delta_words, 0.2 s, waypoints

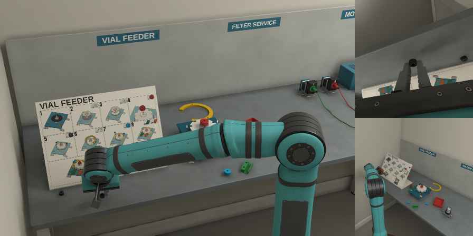R -228 972 1090, -10 88 46, -98 0 -20, 15. Camera 1012, 1 53 85, 100 -2 0

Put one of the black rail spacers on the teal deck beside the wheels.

R right 72 up 63 away 71 tipaway 1 cw 11 tipleft 2 close 15
